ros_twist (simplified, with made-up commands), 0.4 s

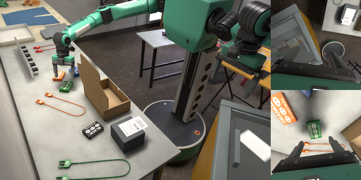R 795 -208 89, 16 20 -97, -76 65 1, 87. L 459 536 390, 0 0 -100, 0 -100 0, 110. Base. Camera 1004 778 744, -46 -64 -62, -83 55 5

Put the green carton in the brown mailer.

right_twist: {linear: {x: 0.001, y: -0.002, z: -0.043}, angular: {x: 0.00, y: 0.00, z: 0.00}}
right_gripper: {position: 0.087}
left_twist: {linear: {x: 0.000, y: 0.000, z: 0.000}, angular: {x: 0.00, y: 0.00, z: 0.00}}
left_gripper: {position: 0.110}
cmd_vel: {linear: {x: 0.000, y: 0.000}, angular: {z: 0.000}}
